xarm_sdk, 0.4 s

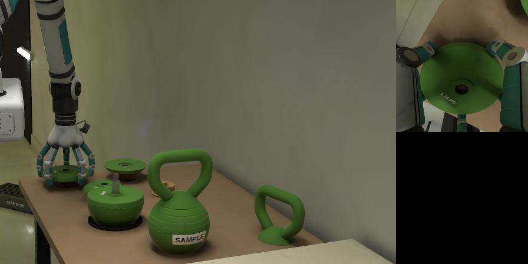R 287 439 32, 0 0 -100, -10 -100 0, 128, tips 0 -74 148, 69 -23 147, 42 57 147, -42 57 147, -68 -23 147. Base. Camera 147 -1409 605, 27 94 -23, 96 -27 4
arm.set_servo_cartesian([286.5, 439.0, 31.7, 179.7, 0.0, -5.7])
arm.set_gripper_position(687)
arm.move_thumb(0.0, -73.5, 147.6)
arm.move_index(68.6, -23.0, 146.6)
arm.move_middle(42.1, 57.3, 146.8)
arm.move_ring(-41.9, 57.3, 146.7)
arm.move_little(-68.0, -22.6, 146.8)
base.move(0.0, 0.0, 0.0)

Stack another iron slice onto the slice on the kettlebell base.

arm.set_servo_cartesian([298.2, 402.0, 81.2, 179.7, -0.1, -5.7])
arm.set_gripper_position(605)
arm.move_thumb(0.0, -54.3, 148.3)
arm.move_index(37.9, -12.7, 145.4)
arm.move_middle(23.2, 31.1, 145.5)
arm.move_ring(-23.9, 32.3, 145.7)
arm.move_little(-38.0, -12.3, 145.6)
base.move(0.1, 0.0, 0.0)
